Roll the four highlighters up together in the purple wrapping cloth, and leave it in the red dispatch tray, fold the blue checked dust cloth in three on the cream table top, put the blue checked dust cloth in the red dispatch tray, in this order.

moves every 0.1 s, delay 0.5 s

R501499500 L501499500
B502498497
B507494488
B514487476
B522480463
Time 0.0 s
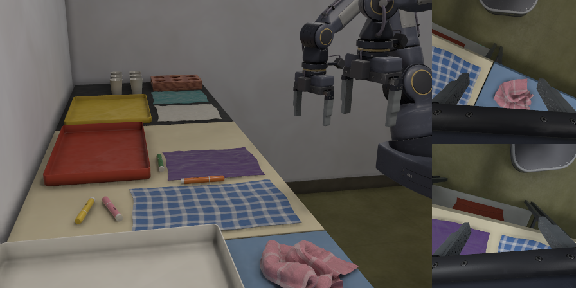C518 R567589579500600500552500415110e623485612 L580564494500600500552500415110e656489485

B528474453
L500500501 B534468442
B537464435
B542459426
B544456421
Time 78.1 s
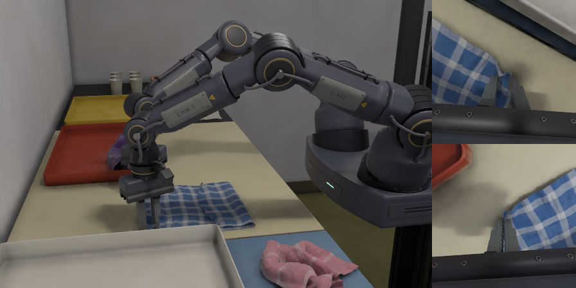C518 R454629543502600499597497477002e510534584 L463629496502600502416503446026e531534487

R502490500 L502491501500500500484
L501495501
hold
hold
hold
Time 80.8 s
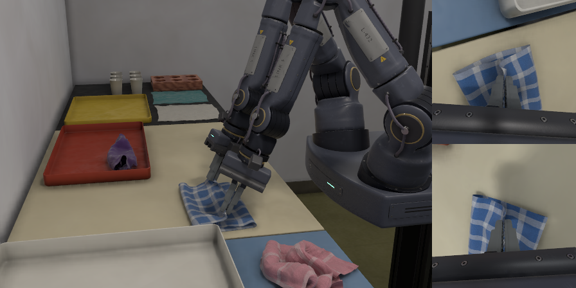C518 R498623550457590493578541547002e544497573 L507623503457590493411459518002e560500525

hold
hold
hold
hold
R502496502501500497500 L503496501501500497500
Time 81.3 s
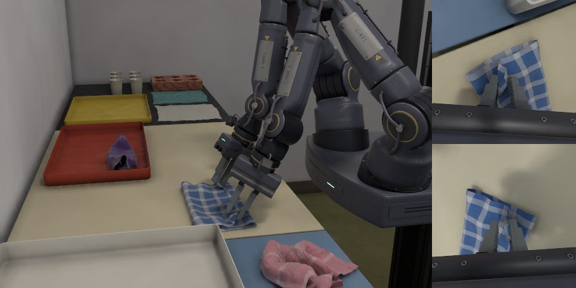C518 R502625550453588492573544552020e541498575 L511625504453588492414456525019e562503535

R503491501501501494500 L504491501501500494500
R504489500501501493500e525489485 L504489500501499494500
R504490499500501494500e520492489 L503490500501499495500
R502492499500501496500e505495507 L502492501501499495500
R502492499500501495500e490497527 L502491501501498494500
R503492501501502494500e484498537 L503491500501498494500
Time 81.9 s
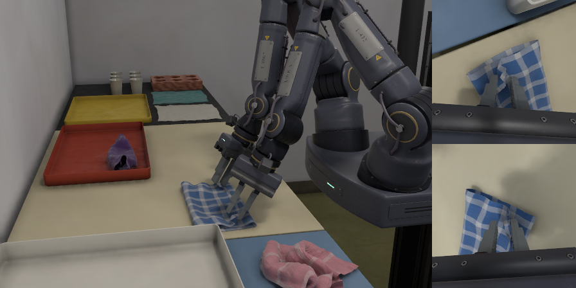C518 R502624551455589493574542552020e546496573 L511624504456589493412459524019e563499527

R503491501501501494500 L502491500501499495500
R505492500500503493532 L504492501502497494533
R506493500499510489500 L504492503504489490500
R506495499499516485500 L505494504506482486500
R507497497499520483500 L504497506507478484500
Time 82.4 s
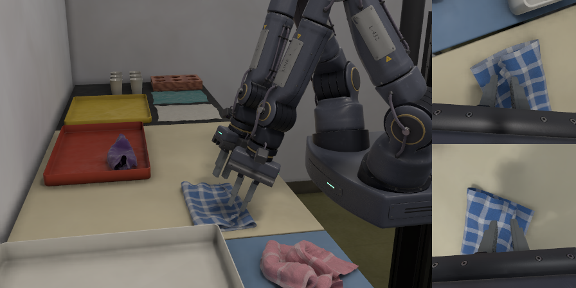C518 R503619550464593494579534551020e547493579 L512619504465594493408467522019e565492504

R507499496499519484500 L504500507506480486500
R505500497499515488500 L503501505504484490500
R503500498499509493500 L503500503503490494500
R502500499499505497500
R502500500500501499500
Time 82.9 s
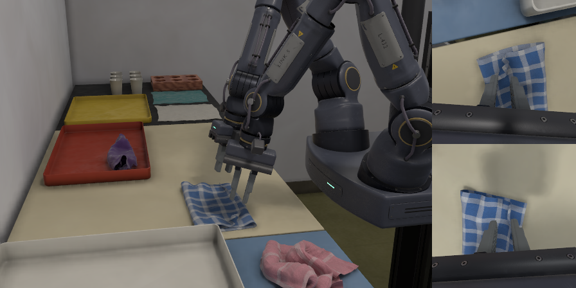C518 R505616550482598498591517537036e540496592 L514615505483598495401483503031e564494487

L500500500500500500500
hold
hold
R501504500500500500504 L502504503500500500503
R502511499 L502510506
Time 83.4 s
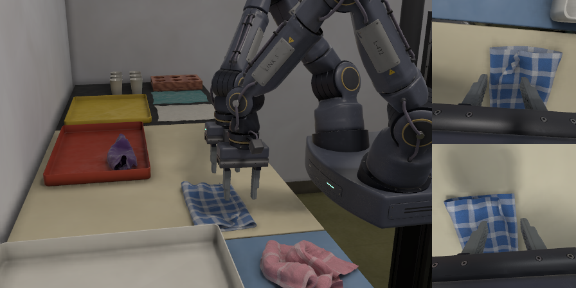C518 R507616549497600499598503518052e536498593 L515616507497600499402497482052e561496486

R503518499 L502518507
R503523500500500501500 L502523507
R503524500 L502524505
R502521500 L502521502
R501514500 L501514500
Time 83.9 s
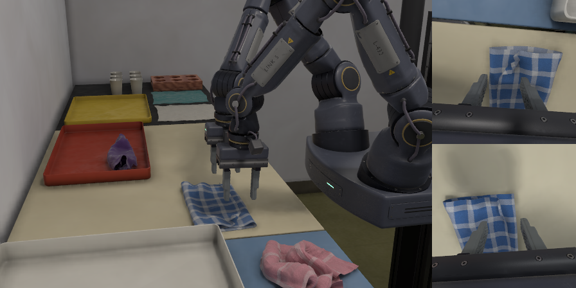C518 R507617549497600499598503518052e535499592 L515617508497600499402497482053e559497487

R500508500 L501508500
hold
R500501500500500500460 L500502500500500500460
R495501499500500500460 L495502499500500499460
R488501498500500500460 L489502498500500499460
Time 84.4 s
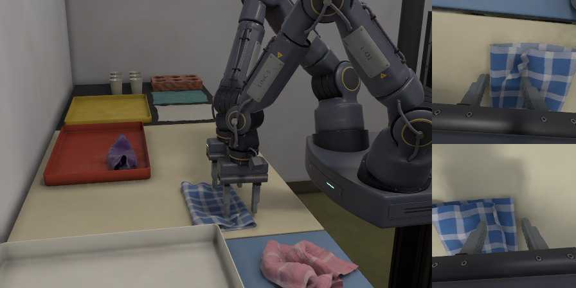C518 R508628549497600499598503518056e530504586 L515628510497600499402497482055e552503491

R484501497 L485502497
R485501498 L486502497500500500490
R492501499500500499490 L492502498500500500490
R498501500500500499490 L497502500500500500490
R500501500500500500490 L500501500500500499490
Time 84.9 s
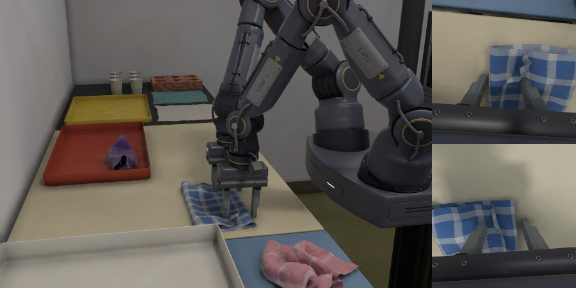C518 R506629548496600499598504518056e529505586 L514629510497600499402497482051e551504490

R500501500500500500490 L502501500500500499490
R501499501500500500490 L502499500500500499490
R502496501500500499490 L502496500500500500490
R502491501501500499492 L502491500500500500491
R501487500500500500490 L502488500500500500495
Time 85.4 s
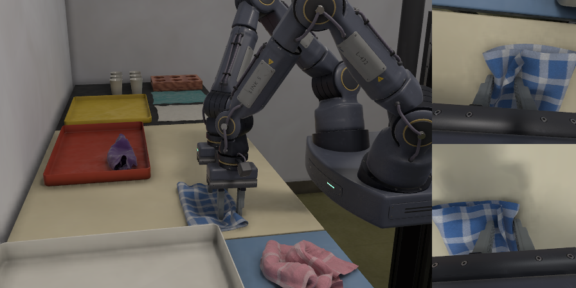C518 R501629547497600499598503518030e527507587 L508629509496600499402496482021e549505490

R501490500500500501485 L501490500500500500493
R501496500 L501496500500500500493
L500499500500500500495
hold
hold
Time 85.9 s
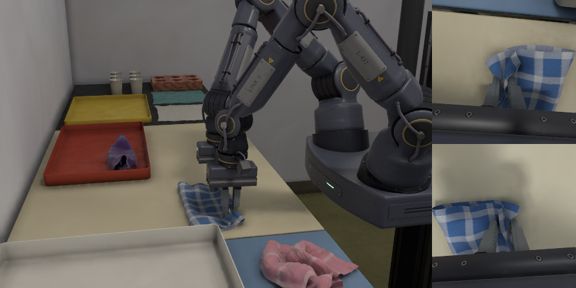C518 R501627547497600500598503518008e529505588 L509627509497600499402497482014e551503489

hold
hold
hold
R499495500 L499495500
R496489499 L496489499
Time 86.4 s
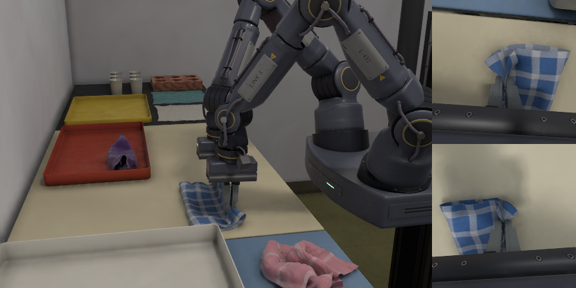C518 R501625547496600500598504518003e529505588 L509625509497600499402497482004e552503489

R491479498 L491480498
R486471498 L487472498
R482466497499500503500 L482466497499500503500
R477463496499500506500 L477463496499500507500
R473460496498500510500 L472460495499500510500
R469460495498500512500 L469460494498500512500
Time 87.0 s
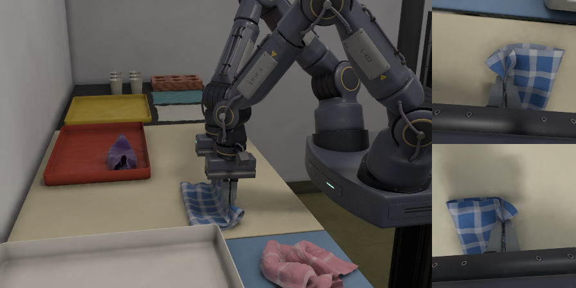C518 R499621547496600499598504519003e530503590 L507621508497600499402497482003e553502487

R463464494498500513500 L463464494498499513500
R457471493498500513500 L458471493498499513500
R449481492498500513500 L449480492497500513500
R443489491498500513500 L443489492497500513500
R439493491497500513500 L439494491498500513500
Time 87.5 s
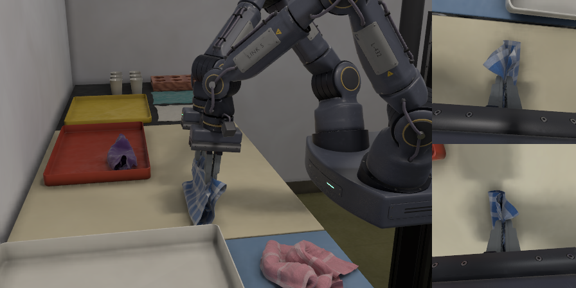C518 R486602545484599497597516518003e537498595 L494602506484599497403484482003e561496485

R438494491497499513500 L439494490498500513500
R438494492498499514500 L439494491497500514500
R439494491498500514500 L440494491497499514500
R439493491497500513500 L439494490498499514500
R439493491497500513500 L439494490498500513500
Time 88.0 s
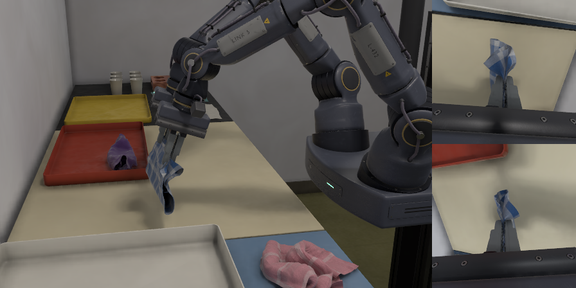C518 R459592540463593493591537517003e532501591 L467593501463593493409463482003e555500488

R442494491498499513500 L442494492498500513500
R446494492498499512500 L446494492498500512500
R459495494498500509500 L459495494498500509500
R474497496499500507500 L475497496499500506500
R488497498499500504500 L488497499499500504500
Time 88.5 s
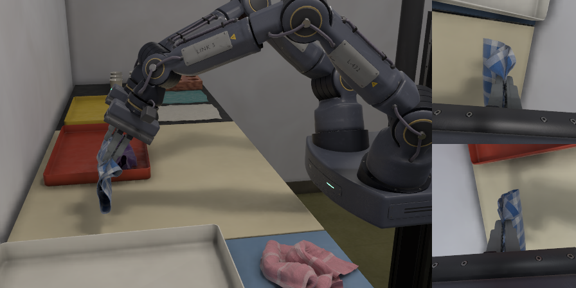C518 R427589535444582489581557516003e521515584 L435590496444582489420442484003e541514491

hold
hold
hold
hold
hold
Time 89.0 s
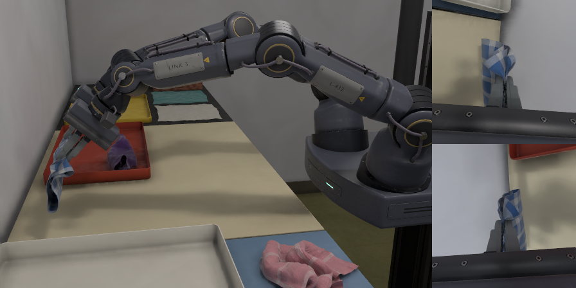C518 R408588532433573486572568515003e514529579 L416588493433573487428432485003e532528493

R502500499
hold
R502499500
hold
hold
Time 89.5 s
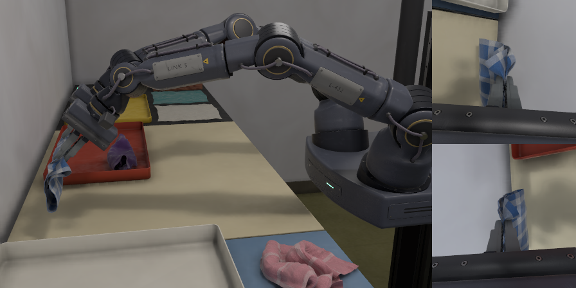C518 R408588532433573486572568514003e514529579 L416588493433573486429432486003e532529493

hold
hold
hold
hold
B500495500
